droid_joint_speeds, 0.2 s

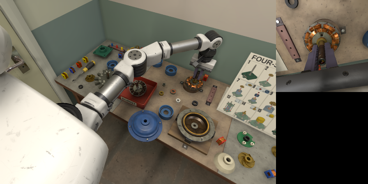R joints -5 97 92 48 83 93 138, 885 -219 889, -1 1 -100, 2 100 1, 14. Torso joints 573. Base. Camera 199 -266 1499, 54 34 -77, 53 -85 -1

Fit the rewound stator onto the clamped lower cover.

[0.05, 0.10, -0.04, -0.10, -0.04, 0.11, 0.05, 1.00, 0.001, 0.000, 0.000, 0.00]
